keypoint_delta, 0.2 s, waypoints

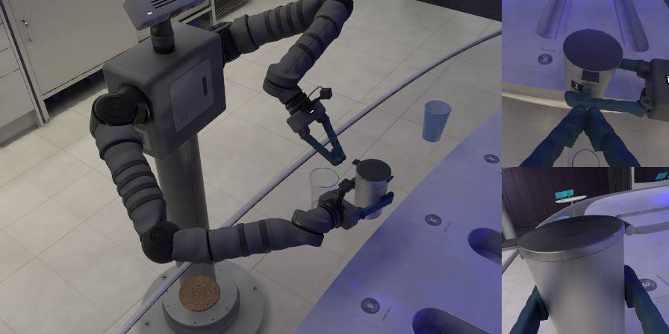R 279 946 978, 73 17 66, 67 0 -74, 79. L 194 890 1038, 57 65 -50, -66 0 -75, 0. Camera 1063, -2 66 75, 100 4 0

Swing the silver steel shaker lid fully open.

R500499500515500482484500517 L516505485502500501502500501
